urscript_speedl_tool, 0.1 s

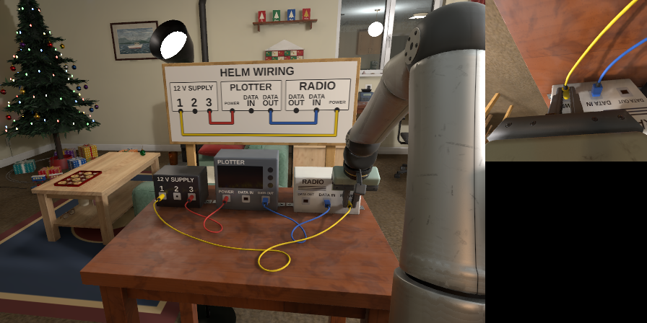R 291 377 793, 6 91 40, -99 0 15, 13. Base. Camera 425, -1 30 95, 100 3 0

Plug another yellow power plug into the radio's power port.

speedl(in_tool([0.037, -0.002, -0.026, 0.00, 0.00, 0.00]), a=5)
rq_move(254)
set_base([0.000, 0.000, 0.00])
